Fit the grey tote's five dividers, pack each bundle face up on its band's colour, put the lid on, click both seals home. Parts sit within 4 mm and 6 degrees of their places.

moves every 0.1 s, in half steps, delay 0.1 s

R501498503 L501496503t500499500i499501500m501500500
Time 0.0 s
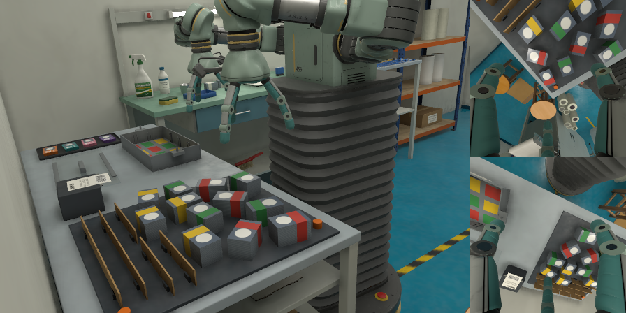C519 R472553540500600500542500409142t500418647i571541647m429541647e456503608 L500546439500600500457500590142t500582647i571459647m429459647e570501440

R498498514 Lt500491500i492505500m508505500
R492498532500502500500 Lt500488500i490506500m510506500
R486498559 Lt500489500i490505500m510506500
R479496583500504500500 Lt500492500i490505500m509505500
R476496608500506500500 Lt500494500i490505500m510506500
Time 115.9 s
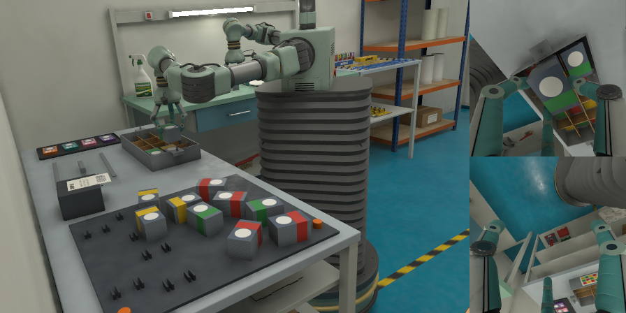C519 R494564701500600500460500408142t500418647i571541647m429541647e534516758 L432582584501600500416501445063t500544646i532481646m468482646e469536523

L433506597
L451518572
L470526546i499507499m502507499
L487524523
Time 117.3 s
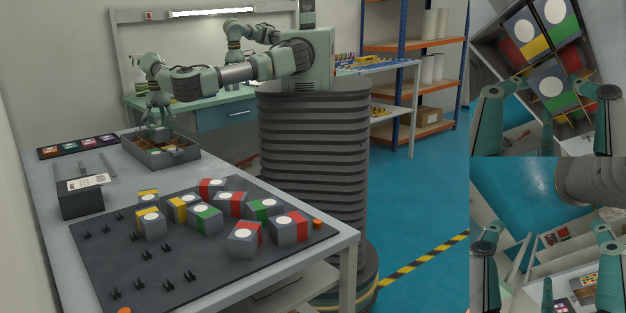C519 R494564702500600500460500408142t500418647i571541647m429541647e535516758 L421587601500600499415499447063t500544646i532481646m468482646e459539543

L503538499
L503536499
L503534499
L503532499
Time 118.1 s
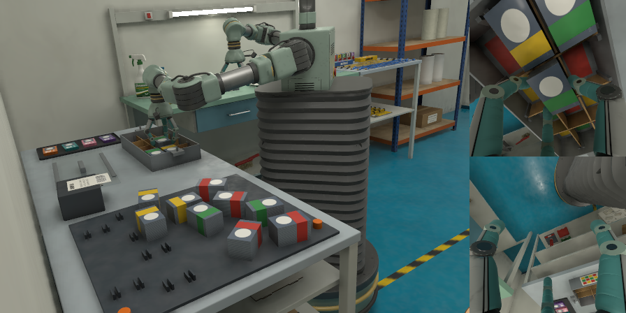C519 R494564702500600500460500408142t500418647i571541647m429541647e535516758 L421599601499600499415499447064t500544647i532481646m468481646e460546543

Lt500503500i503498500m497498500
Li503498500m497498500
Lt500502500
hold
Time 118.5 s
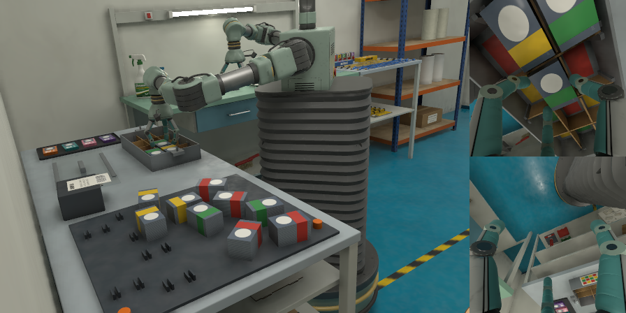C519 R494564702500600500460500408142t500418647i571541647m429541647e535516758 L421600602499600499415499447070t500548647i535479646m465479646e460546543

Lt500499500i504498500m496498500
Lt500498499
Lt500498500
L503498499i502499501
L503498497t500499500
hold
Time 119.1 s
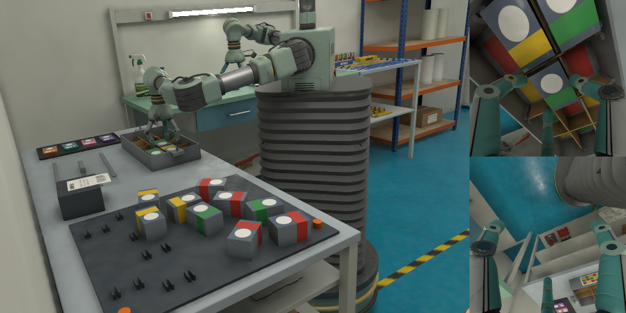C519 R494564702500600500460500408142t500418647i571541647m429541647e535516758 L421600602499600499415499447076t500547647i539477646m461477646e460546543

Lt500498500
hold
hold
L503480497
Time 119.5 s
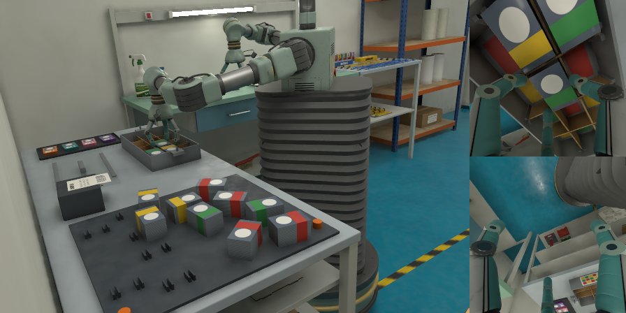C519 R494564702500600500460500408142t500418647i571541647m429541647e535516758 L422600601499600499415499447076t500547647i540477647m461477646e460546543

L507460490500496500500
L521442468500492500500
L539436441500488500500t500500499m499499501
L560448409500482500500t500501500
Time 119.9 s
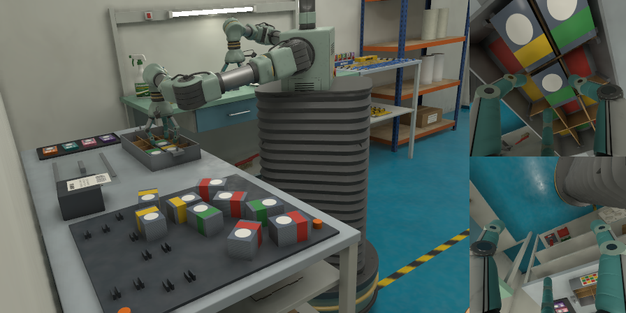C519 R494564702500600500460500408142t500418647i571541647m429541647e535516758 L422596600499600499416499446076t500546647i540477647m461477646e460544541

L573462386500478500500
L580480374500474500500
L583490369500474500500t500501500i501500500m499500500
L586496368501472498500
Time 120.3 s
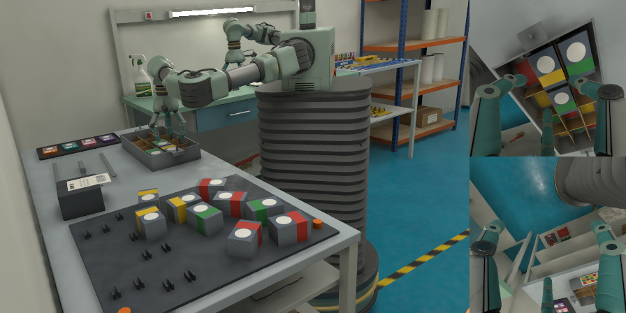C519 R494564702500600500460499408142t500418647i571541647m429541647e535516758 L431589585499600499422498438077t500547647i540477647m460476647e468541525

L586496368501470498500
L586496368501468498500
L586496368500466500500
L586496368500466500500
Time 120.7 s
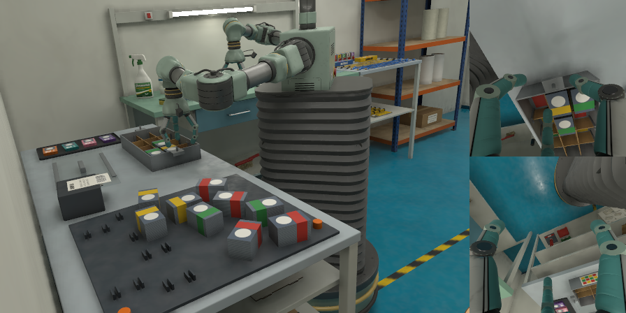C519 R494564701500600500460499408142t500418647i571541647m429541647e535516758 L444589564499600500432499426078t500547647i541477647m459477647e484539507

L586498368498464499500
L586496368498464499500
L585496370498464499500t500501500i501499500
L585496370500464500500
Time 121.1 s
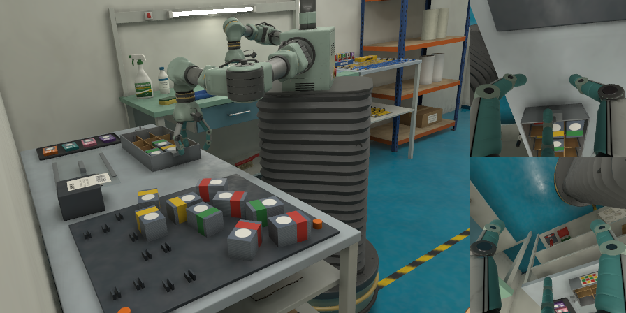C519 R494564701500600500460500408142t500418647i571541647m429541647e534516758 L456589543500600499447499415078t500547647i541477647m459476647e504531493

L587496370500462500500
L586496368500462500500
L586496368500462500500m499499500
L586496368500462500500e627450497
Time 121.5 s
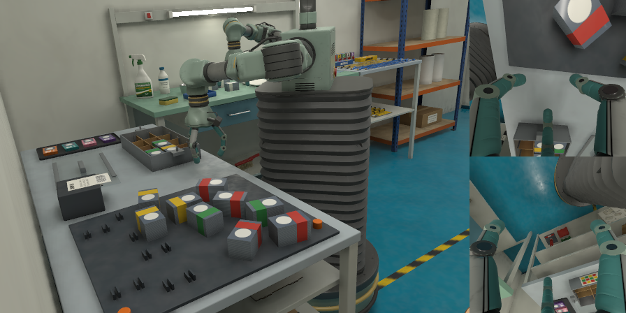C519 R494564701500600500460500408142t500418647i571541647m429541647e534516758 L468589523500600499465499406079t500548647i541476647m459476647e527519486

L585496370500462500500
L585498370500464500500
L585498370500464500500t500501500i501499500m499500500
L586498368500464500500
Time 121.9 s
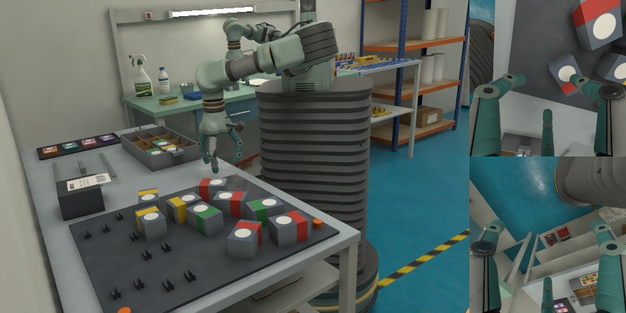C519 R494564701500600500460500408142t500418647i571541647m429541647e534516758 L480589502500600500484500401080t500548647i541476647m458476647e546511485

L587496369500464500500e579486515
L587496369500466500500e568492514
L587496369498468499500e556494513
L586496368498470499500e546500510
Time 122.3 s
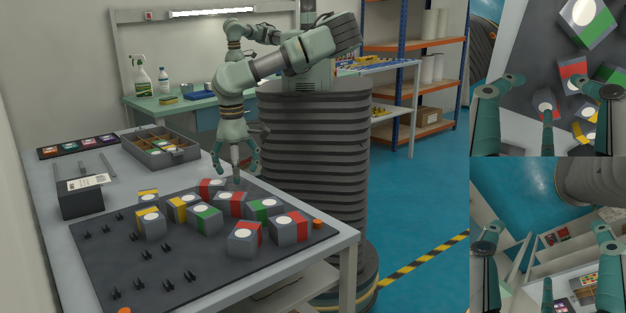C519 R494564701500600500460500408142t500418647i571541647m429541647e534516758 L493589482500600500503500400082t500549647i542475647m458476647e560508487

L585496370498470499500
L586496368500472500500
L584498371500472500500
L581500377500476500500
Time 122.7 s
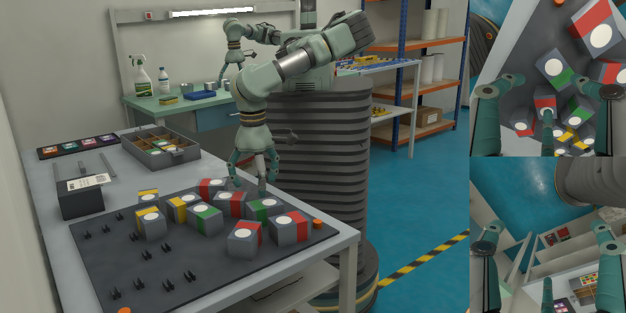C519 R494564701500600500460500408142t500418647i571541647m429541647e534516758 L505589461500600500519500402082t500549647i542475647m458476647e566508489

L573506390498480499500
L557518416498486499500
L539526445498490499500
L520524472
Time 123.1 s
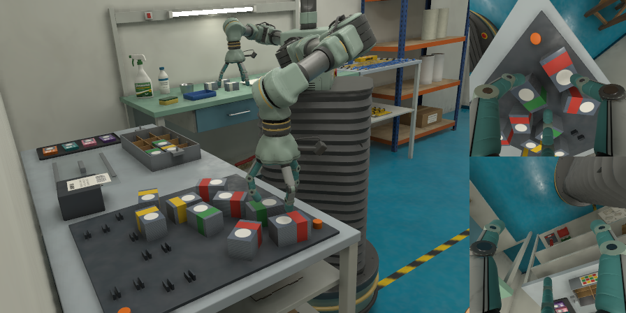C519 R494564701500600500460500408142t500418647i571541647m429541647e534516758 L516590443500600501530500405082t500549647i542475647m458476647e566510488

hold
hold
hold
hold
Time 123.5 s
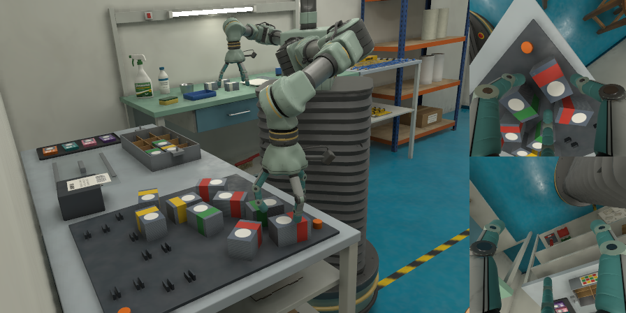C519 R494564701500600500460500408142t500418647i571541647m429541647e534516758 L518594439501600500533500405082t500549647i542475647m458476647e565513487

L504504502499500502500
L504514502
L504524502e503522497
L502530501
L502530501
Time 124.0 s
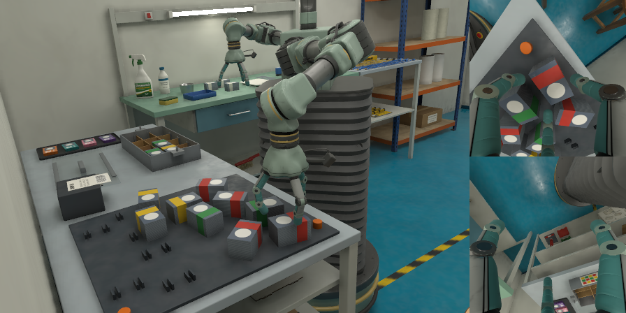C519 R494564701500600500460500408142t500418647i571541647m429541647e534516758 L518595439500600500533500406082t500549647i542475647m458476647e565514487

L502528501t500496500i497502500m504502500
L502520501t500488500i490506500m510506500
L501512503t500488500i490506500m511506500
Lt500488500i490506500m511506500
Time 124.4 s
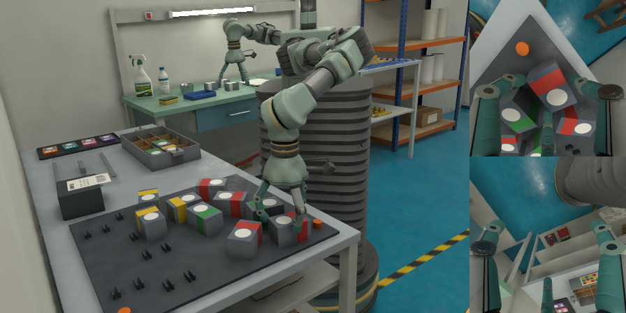C519 R494564701500600500460500408142t500418647i571541647m429541647e534516758 L518600439500600500533500405073t500544647i539477647m461478647e565517487

L502502501t500498499i499502499m501502499
Lt500494498i496505498m503505498
Lt500491497i492509497m507509497
Lt500490498
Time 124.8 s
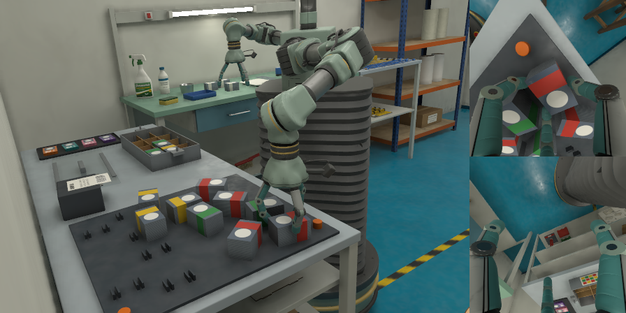C519 R494564702500600500460500408142t500418647i571541647m429541647e534516758 L518601440500600500533500406065t500542647i534478647m467478647e565518487

Li494509498
Lt500491498i496508498m505509498
hold
L504494502
L502478501
L501458503i497508499m503509498
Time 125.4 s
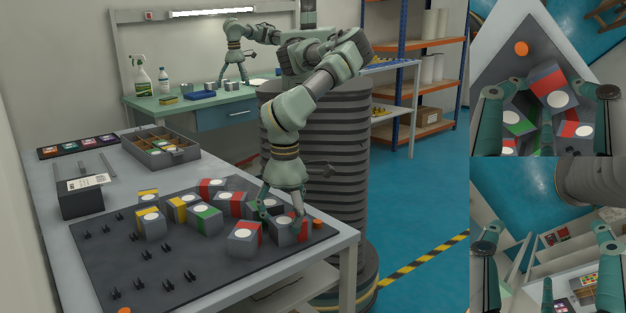C519 R494564701500600500460500408142t500418647i571541647m429541647e534516758 L518601439500600500533500405062t500542646i532480646m468480646e565518487

L494428513500504500500
L486408531500508500500
L468404560500514500500i498507499m503508499e515442516
L450416589500520500500
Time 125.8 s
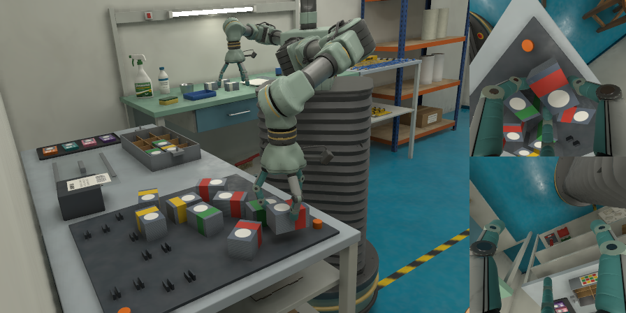C519 R494564701500600500460500408142t500418647i571541647m429541647e534516758 L517592441500600500531500405062t500543646i532481646m468481646e566513488

L435438611500526500500
L429456624500530500500t500489498i499508499m502508498
L426474631500532500500
L424486635500532500500e481490498
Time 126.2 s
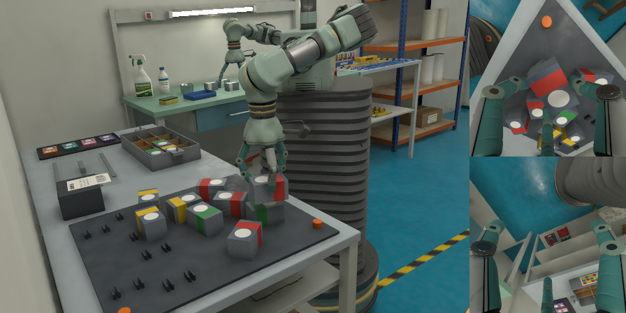C519 R494564701500600500460500408142t500418647i571541647m429541647e534516758 L507582458500600499518499402063t500543646i532481646m468481646e567505490

L425492637502534501500i493504498m508505498
L426496635502536501500
L428496636502538501500
L430496637500538500500i496507498m504506498
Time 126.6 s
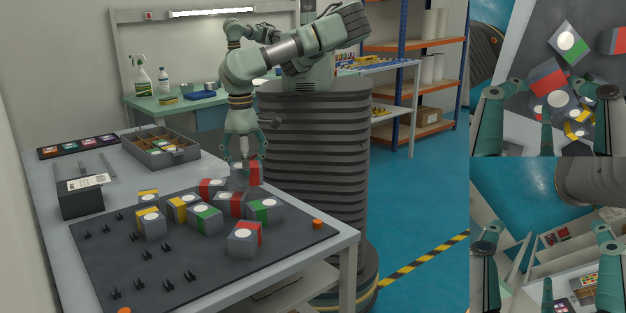C519 R494564701500600500460500408142t500418647i571541647m429541647e534516758 L496582478500600500500500400060t500543646i529480645m471480645e564503490

L429496639500540500500
L432496638499540502500
L432496638502540501500i496505499m504506499e409532482
L433496639502540501500e397538485
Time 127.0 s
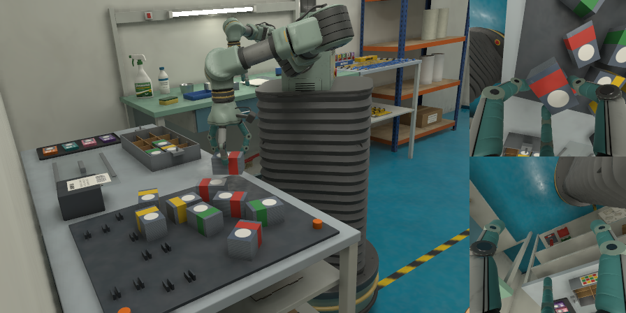C519 R494564701500600500460500408142t500418647i571541647m429541647e534516758 L485581500500600499479499402059t500543646i529480645m471480645e553504488

L433496639502540501500e384548488
L433496639502542501500
L434496642502542501500
L434496642501540503500
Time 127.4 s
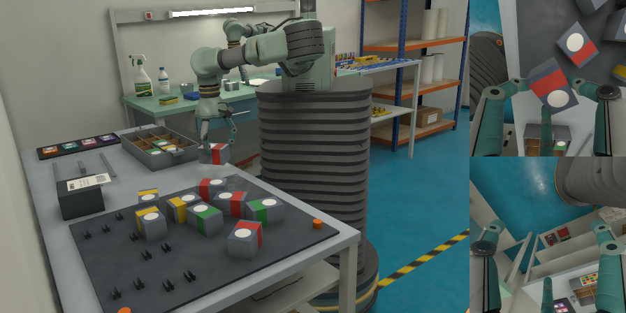C519 R494564701500600500460500408142t500418647i571541647m429541647e534516758 L475581521500600500458500409059t500543646i529480645m471480645e537510486

L436496642499540502500
L437496641499538502500
L437496641500538500500
L439496641502536501500e334616582
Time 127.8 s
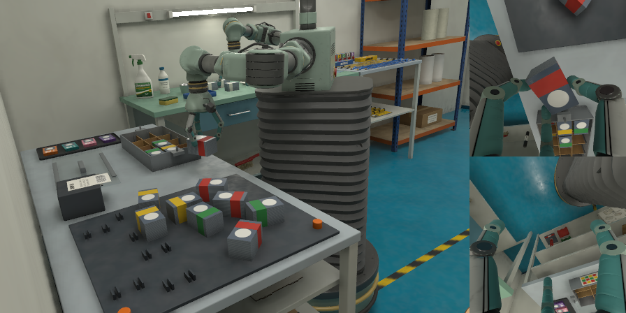C519 R494564701500600500460500408142t500418647i571541647m429541647e534516758 L465582542500600499440499420059t500543646i529480645m471480645e514524489

L438496643502534501500e340592598
L440494644500534500500
L442494645500532500500
L442494643499530502500e373514617
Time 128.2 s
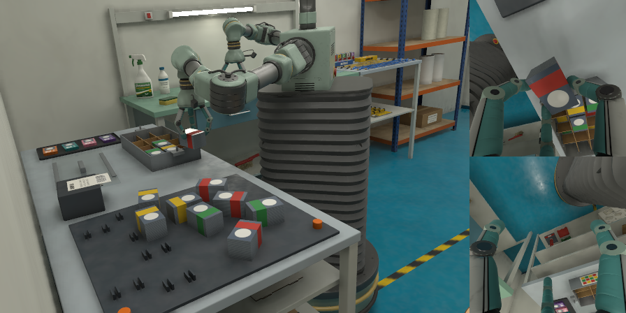C519 R494564701500600500460500408142t500418647i571541647m429541647e534516758 L455582564500600500426500433059t500543646i529480645m471480645e490540502

L447500634499526502500e391496611
L453506619499522502500e412490600
L465518590499516502500
L478526558502512501500
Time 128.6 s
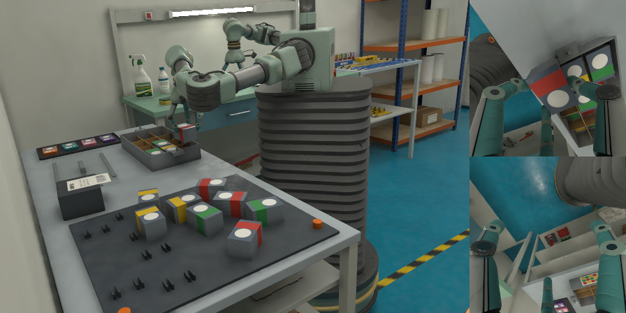C519 R494564702500600500460500408142t500418647i571541647m429541647e534516758 L447582585500600499417499444059t500543646i529480645m471480645e472542519

L490524531
Li497507498
hold
L502498501
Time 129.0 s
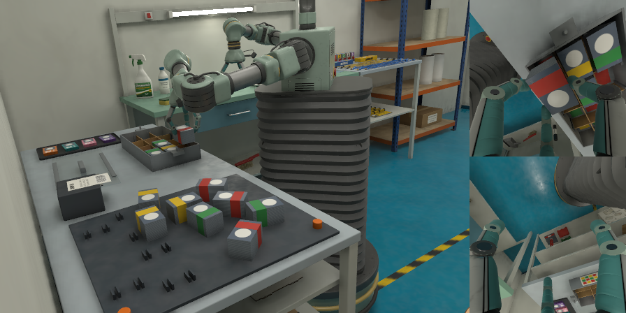C519 R494564702500600500460500408142t500418647i571541647m429541647e535516758 L445586590500600500415500447059t500543646i529480645m471480645e468543526

hold
Li496505499
hold
L504500502499500502500
L504506502500500504500
L505516503
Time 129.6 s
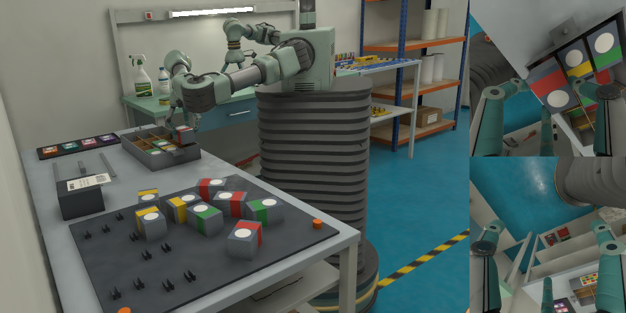C519 R494564702500600500460500408142t500418647i571541647m429541647e535516758 L445586590499600500415500447059t500543646i529480645m471480645e468544526

L504524502
L504528502
L502530501
L503528499
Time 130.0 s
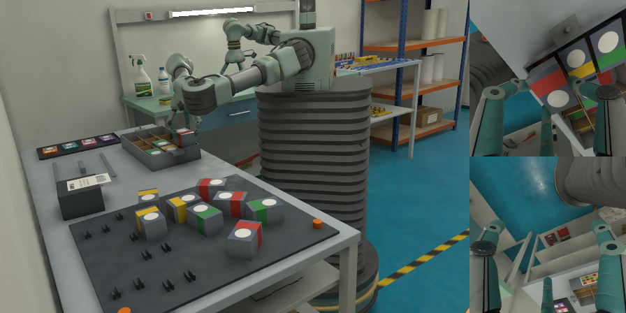C519 R494564702500600500460500408142t500418647i571541647m429541647e535516758 L445590591498600500415498447059t500543646i529480645m471480645e469546525

L502526501t500492499i498505499m503504499
L503520499t500497500i499502500m501501500
L504512502t500501500i501500500m499500500
Lt500502500i502499500m498499500
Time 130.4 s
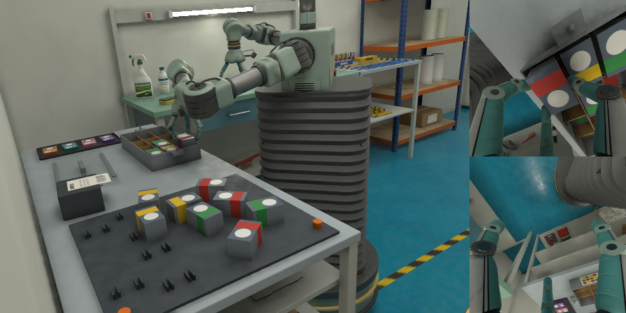C519 R494564702500600500460500408142t500418647i571541647m429541647e534516758 L445595591498600500415498447059t500543647i529480645m472480646e470548525

L504500502t500503500i503498500m497499500
Lt500504499i508496500m492496500
Lt500501500i508497501m491497501
Li507499501
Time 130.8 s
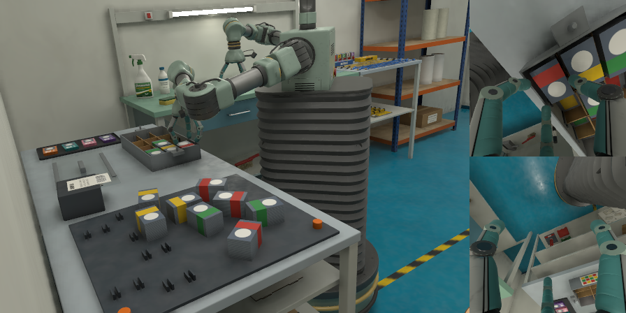C519 R494564702500600500460500408142t500418647i571541647m429541647e534516758 L445595591498600500415498447067t500547647i532478645m468478646e470549525

Lm496500501
hold
L503492497i502500500
L504478491500498500500m499500500
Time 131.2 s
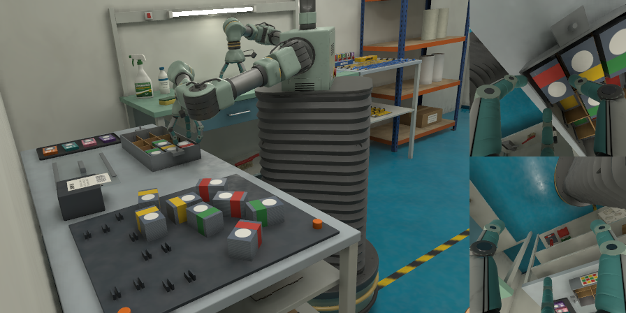C519 R494564702500600500460500408142t500418647i571541647m429541647e534516758 L445596591498600500415498447075t500546647i538477646m461477647e470549525

L511464476500496500500i502500501
L522458448500492500500
L533462418500486500500t500501500i501500500m499500500
L544476390500482500500
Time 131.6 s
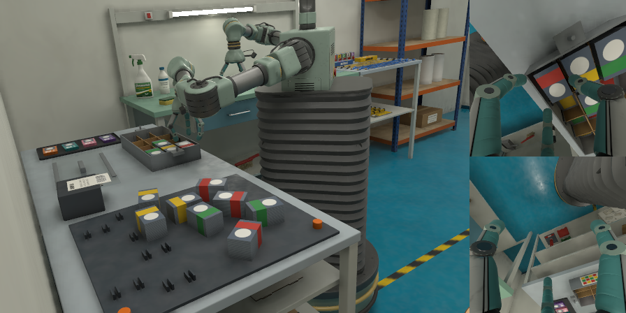C519 R494564702500600500460500408142t500418647i571541647m429541647e534516758 L447591587498600500416498445077t500546647i541477647m460477647e471547523

L550488373498478499500
L554494364499476497500
L554496360499474497500
L556496361501472498500
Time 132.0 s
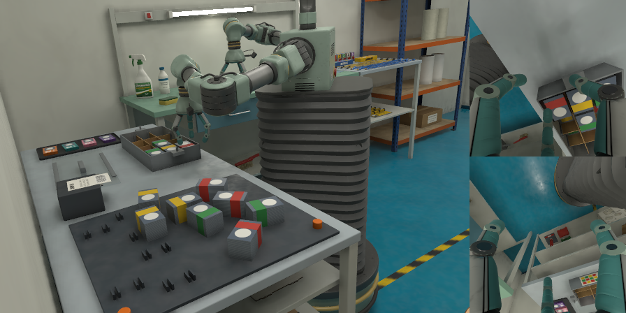C519 R494564701500600500460500408142t500418647i571541647m429541647e535516758 L454589568498600500423499436078t500547647i541477647m460477647e483542508

L556496361500472500500t500501500i501499500m499499500
L556496361500472500500
L556496361498470499500m499499500
L555496362498470499500
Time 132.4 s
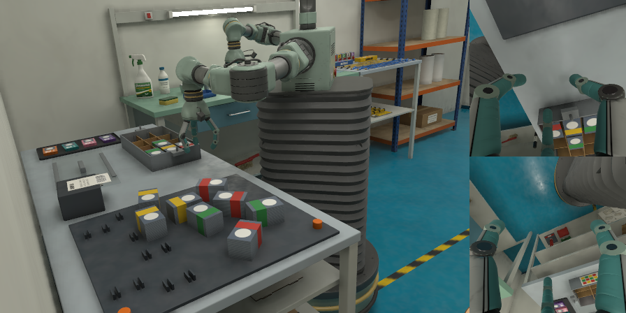C519 R494564701500600500460500408142t500418647i571541647m429541647e534516758 L461589546499600500434499425079t500548647i541476647m459476647e504532493

L555496362500468500500t500501500m499500500
L555496362500468500500
L556496361500468500500e612430490
L556496361500470500500e603446497
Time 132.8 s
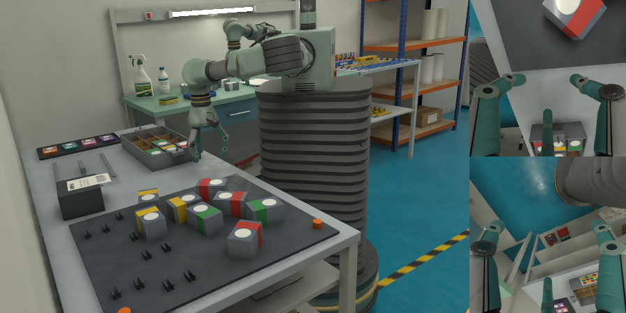C519 R494564701500600500460500408142t500418647i571541647m429541647e534516758 L469589524499600500447499415080t500549647i541476646m459476647e525517486

L556496361500470500500
L556498361500472500500
L556496361500474500500
L556496361498476499500
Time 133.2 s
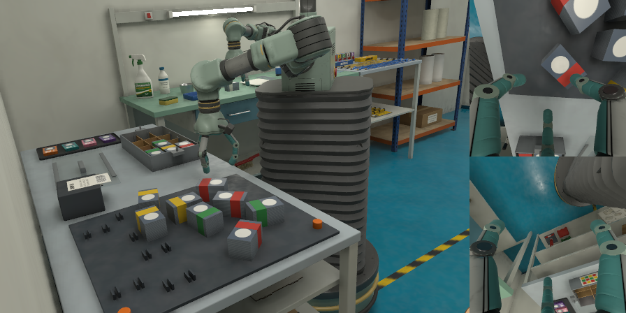C519 R494564701500600500460500408142t500418647i571541647m429541647e534516758 L476589503499600500461500408080t500549647i541476646m458476647e540509486

L554498364498476499500
L551502376498480499500e540496503
L544510395500482500500
L534520423500488500500
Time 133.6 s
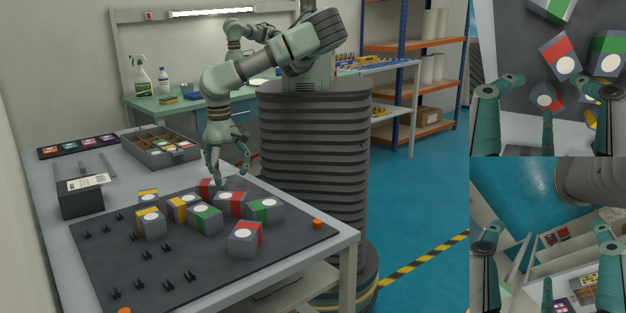C519 R494564701500600500460500408142t500418647i571541647m429541647e534516758 L484590482500600500472500404080t500549647i541476646m458476647e549505487

L522526453
L511520476498496499500
hold
hold
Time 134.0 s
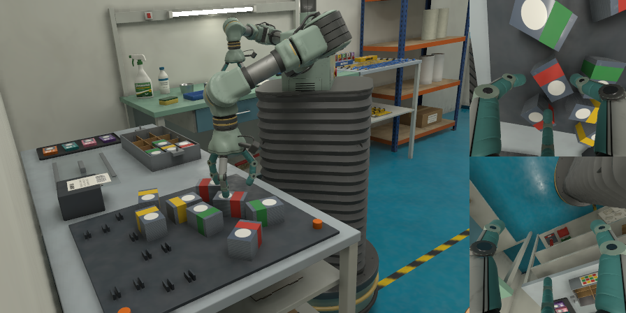C519 R494564701500600500460500408142t500418647i571541647m429541647e534516758 L487593474500600500476500403080t500549647i541476646m458476647e551507487

hold
L504498502
hold
L504500502
L501506503
L503516503
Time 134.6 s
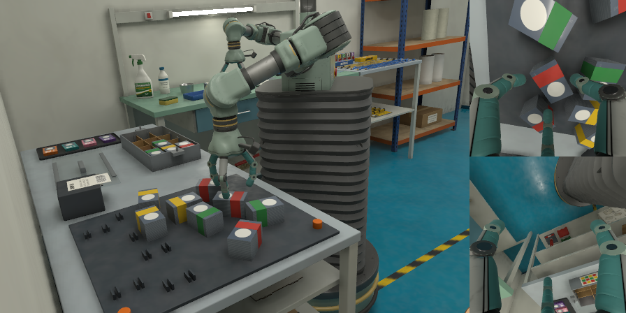C519 R494564701500600500460500408142t500418647i571541647m429541647e534516758 L487594474500600500477500403080t500549647i541476646m458476647e551507486

L501526503500502500500
L503530503
L502530501
L504526502t500493500i494503500m506503500
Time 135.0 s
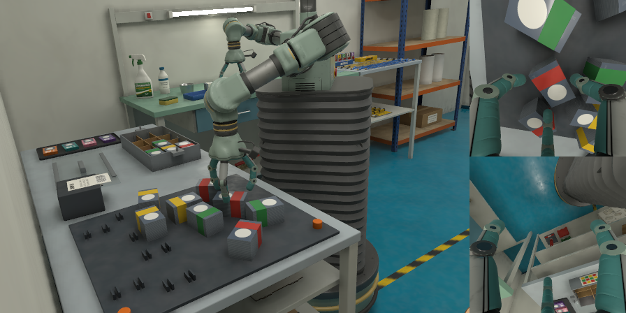C519 R494564701500600500460500408142t500418647i571541647m429541647e534516758 L487597474500600500476500403080t500549647i541476646m458476647e550509486

L502518501t500488500i490506500m511506500
L502510501t500488500i490506500
L502504501t500499500i497502500m503502500
Lt500496499i498503499m502504499
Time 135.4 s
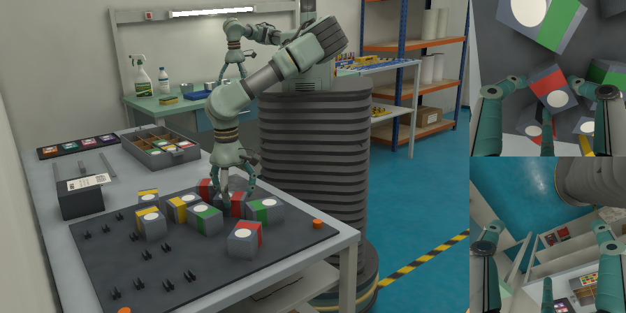C519 R494564701500600500460500408142t500418647i571541647m429541647e534516758 L487601474500600500476500403066t500542647i535479647m466479647e549510486

Lt500492498i494506498m505507498
Lt500489497i492507497m508508497
Li493507498m507507498
Li495508498m506508498
Lt500491499i496508499
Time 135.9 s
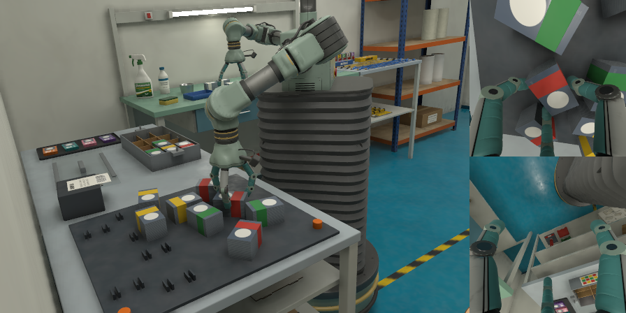C519 R494564701500600500460500408142t500418647i571541647m429541647e534516758 L487601474500600500476500403062t500542646i531479646m468479646e549510486

Lm504508499
L502490501
L502474501i497508498m503508498
L500450504
L494422517500502500500
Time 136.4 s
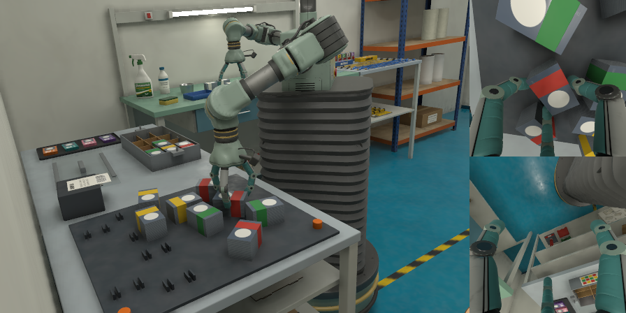C519 R494564701500600500460500408142t500418647i571541647m429541647e534516758 L487600474500600500476500403062t500543647i531481646m468481646e549510486

L482406538500506500500i498507499m502507499e507470508
L466406568500510500500i494505499m507505499
L449422595500514500500
L437442616500516500500
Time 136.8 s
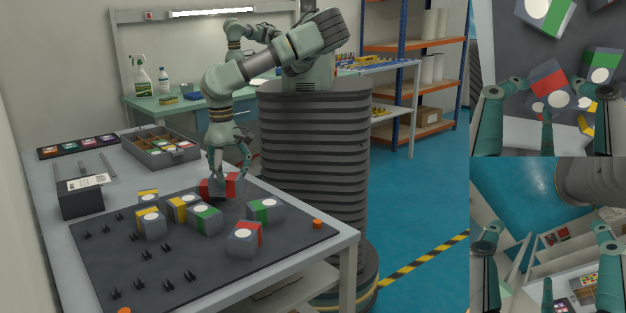C519 R494564701500600500460500408142t500418647i571541647m429541647e535516758 L484587480500600500473500404061t500543647i531480646m470481646e550505487

L432464627500516500500m504506498
L430478633502518501500
L429488635502518501500
L429492635502520501500
